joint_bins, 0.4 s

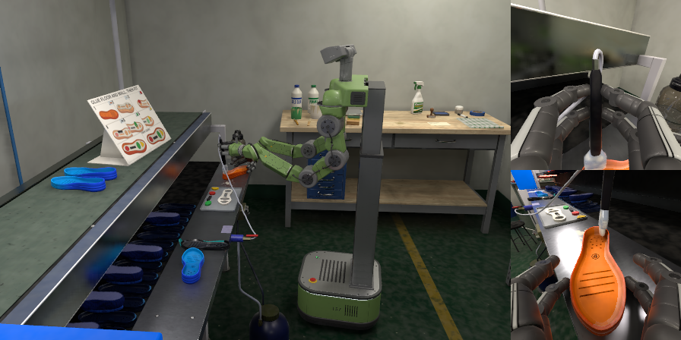R joints 15 -2 49 49 101 -102 39, 606 -95 31, 36 86 -35, 92 -39 0, 100, tips 18 -57 146, 18 59 147, -18 48 147, -18 -46 147. L joints -9 -13 50 78 48 -42 71, 680 16 183, 87 -49 -8, -49 -87 5, 9, tips 19 12 145, 18 -13 145, -18 -14 145, -18 14 145. Torso joints 578. Base. Camera -48 2258 869, 22 -92 -33, -97 -23 -1

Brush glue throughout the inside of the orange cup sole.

128 128 128 128 128 128 128 202 128 128 128 128 128 128 128 128 128 128 128 128 108 117 140 122 77 151 184 0 128 128 128 128 128 128 128 128 128 128 128 128 128 128 128 128
